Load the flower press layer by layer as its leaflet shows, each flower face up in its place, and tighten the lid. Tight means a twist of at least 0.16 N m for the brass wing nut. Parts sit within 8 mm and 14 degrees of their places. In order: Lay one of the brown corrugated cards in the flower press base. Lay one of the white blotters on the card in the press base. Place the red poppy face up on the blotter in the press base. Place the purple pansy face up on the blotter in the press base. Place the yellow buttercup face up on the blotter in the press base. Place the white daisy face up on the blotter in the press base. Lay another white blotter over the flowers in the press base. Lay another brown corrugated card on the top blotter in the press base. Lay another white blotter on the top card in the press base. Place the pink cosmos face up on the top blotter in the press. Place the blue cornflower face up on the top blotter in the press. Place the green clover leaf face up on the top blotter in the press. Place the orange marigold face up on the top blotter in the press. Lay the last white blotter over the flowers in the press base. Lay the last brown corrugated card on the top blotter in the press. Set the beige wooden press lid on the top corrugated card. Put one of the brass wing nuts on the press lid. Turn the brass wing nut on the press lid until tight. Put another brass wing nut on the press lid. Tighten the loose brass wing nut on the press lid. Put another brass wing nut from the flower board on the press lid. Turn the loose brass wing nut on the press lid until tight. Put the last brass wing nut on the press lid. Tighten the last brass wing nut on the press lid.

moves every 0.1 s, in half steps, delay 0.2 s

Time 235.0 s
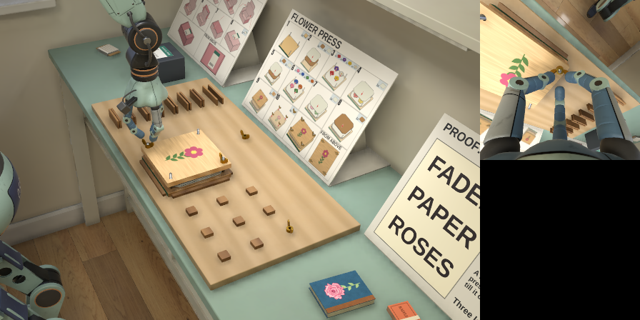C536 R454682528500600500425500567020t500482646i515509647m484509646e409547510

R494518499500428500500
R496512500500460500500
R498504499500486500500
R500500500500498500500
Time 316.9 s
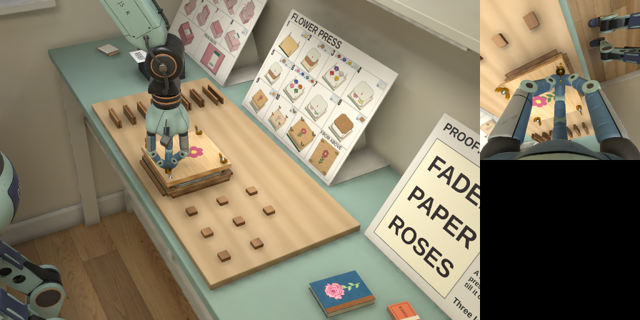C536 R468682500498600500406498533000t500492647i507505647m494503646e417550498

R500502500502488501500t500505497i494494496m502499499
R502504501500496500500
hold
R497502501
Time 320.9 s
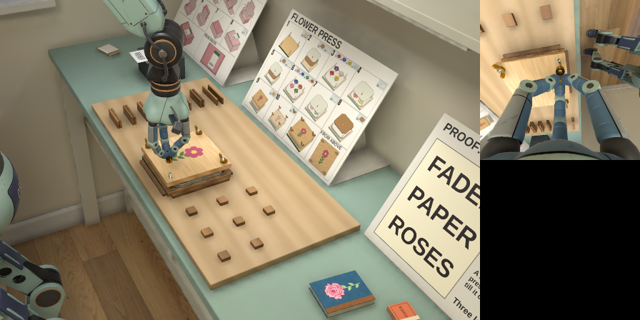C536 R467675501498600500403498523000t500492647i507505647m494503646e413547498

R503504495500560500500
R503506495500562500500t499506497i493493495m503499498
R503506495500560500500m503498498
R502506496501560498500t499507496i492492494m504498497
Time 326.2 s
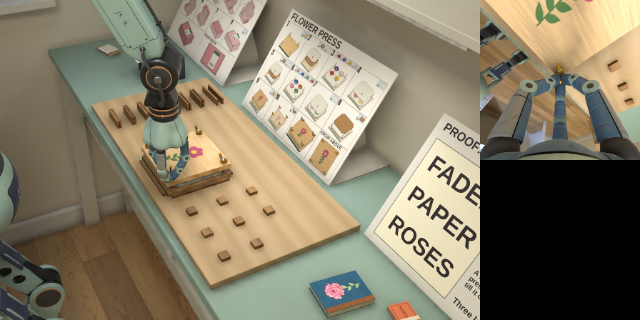C536 R467686493501600498564498423000t500493647i507505647m494504647e418551496

R492502511500608500500
R494502515500608500500
R496500516499606502500
R499500515499606502500
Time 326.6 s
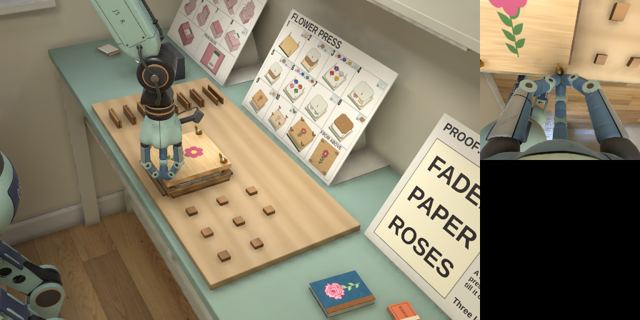C536 R465686496500600498488498401000t500493646i507505647m495505646e418551497

R503502515500608500500
R506502514500604500500t500504498i494494496m504497498
R508500511500592500500t500501499i498498499m501499499
R507500508500572500500t500499500i501501500m499501500
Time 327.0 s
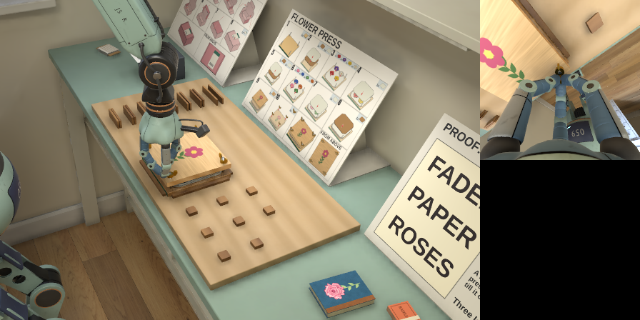C536 R465686499498600499420498440000t500493646i507505647m495505646e418551498

R504498505500540500500t500497500i503501500m497502500
R502494501500508500500t500495500i504502500m496502500
R499486497503474499500t500491500i508503499m492504500
R495480493503444499500
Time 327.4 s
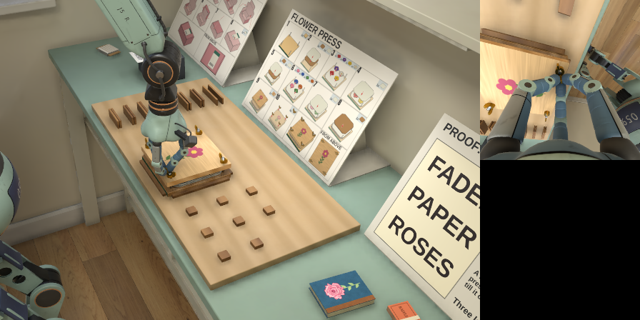C536 R466685500498600500402498479004t500491646i510507648m493506646e418551498

R492482489503414499500i504502499
R493486487503392499500i501500500m497501501
R499492486503384499500
R502496483501380498500
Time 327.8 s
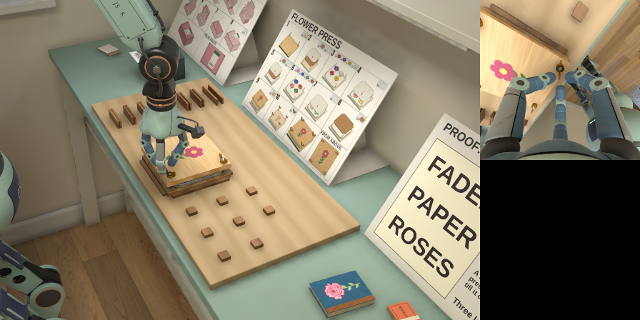C536 R465682498498600501424499435019t500483646i516510647m486509646e415549497

R506498485501382498500
R508500489503382499500
R512500490503382499500
R514500491503380499500
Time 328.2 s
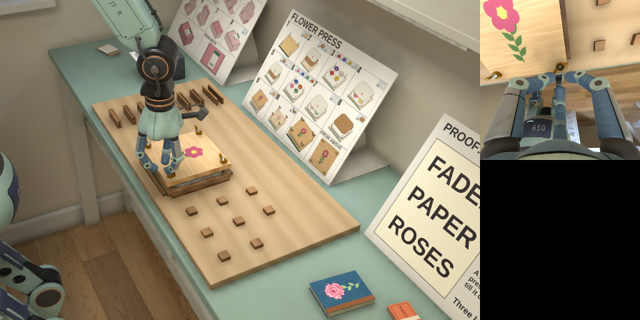C536 R465681495498600500502500400020t500482646i516509647m485510647e415549496

R512500495503382499500
R513500498501382498500
R512500502501382498500
R511502506503382499500
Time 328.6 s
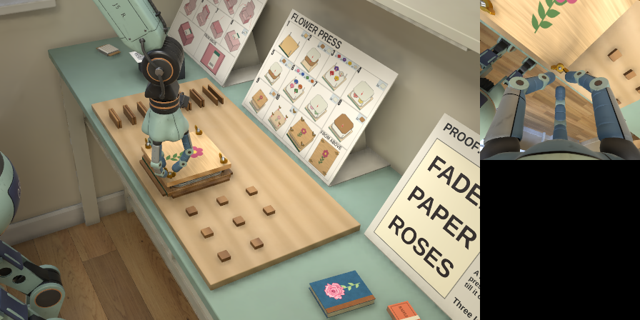C536 R468681494498600500579501439020t500482646i516509647m485510647e417550495

R510502507503382499500
R510500507501382498500
R506498510501382498500
R503500511501382498500
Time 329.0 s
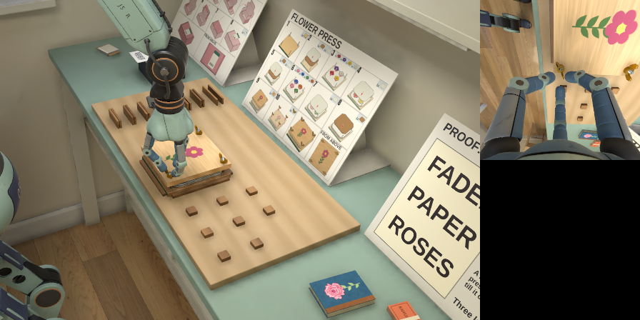C536 R471681495499600500597501524020t500482646i516509647m485510647e418550496

R501500512501384498500
R499500511501382498500
R497500510501382498500
R494500508500382500500
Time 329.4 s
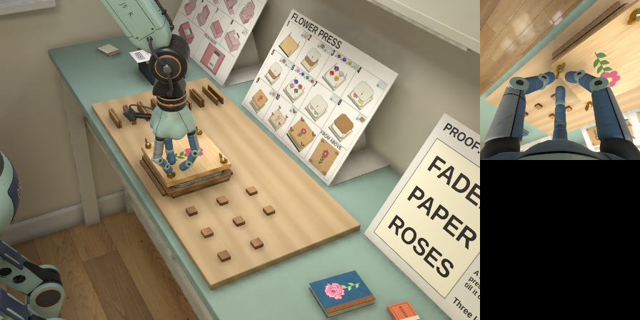C536 R471681497500600500543500590020t500482646i516509647m485510647e417550497

R492500507500382500500
R493500505501382498500
R492504502501382498500
R490510502500384500500
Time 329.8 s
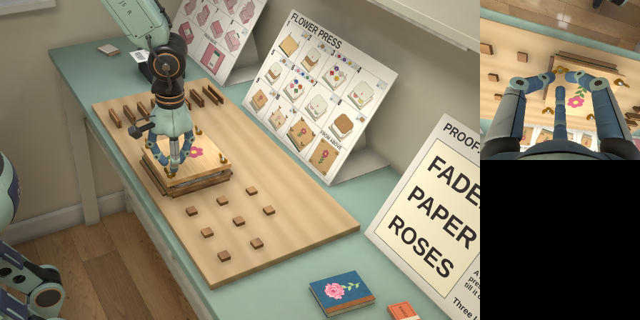C536 R470681499500600500457500590020t500482646i516509647m485510647e417550497

R493516501500402500500
R496518500501428498500
R496512500500460500500
hold
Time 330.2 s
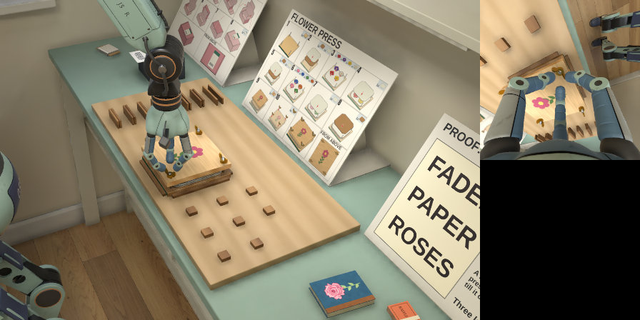C536 R468684499500600500406500534020t500482646i516509647m485510647e418551498

R500500500500498500500
hold
hold
R503502499500528500500
